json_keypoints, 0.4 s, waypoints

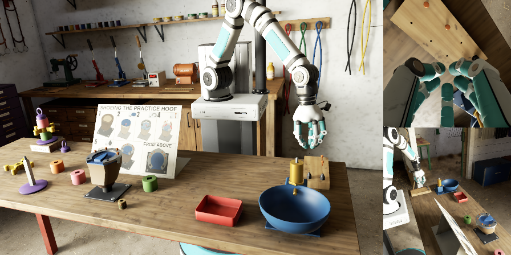R 351 430 130, 8 10 -99, 99 -13 7, 20, tips 0 -18 147, 17 -6 147, 11 14 147, -10 15 146, -17 -6 147. Base. Camera 1463 436 596, -87 -37 -33, -36 93 -9
{"arm": {"points": [341.2, 418.4, 249.0, 330.9, 432.8, 128.7, 370.3, 427.5, 131.3], "thumb": [0.0, -17.8, 146.9], "index": [17.0, -5.7, 146.7], "middle": [10.7, 14.2, 147.0], "ring": [-10.4, 14.8, 146.5], "little": [-17.3, -5.6, 146.8]}, "base": [0.0, 0.0, 0.000]}

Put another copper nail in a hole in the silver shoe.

{"arm": {"points": [317.2, 478.0, 230.2, 297.1, 478.2, 110.2, 336.9, 476.8, 110.2], "middle": [10.7, 14.3, 147.0], "ring": [-10.4, 14.9, 146.5], "little": [-17.4, -5.6, 146.8]}, "base": [-0.1, 0.2, 0.000]}
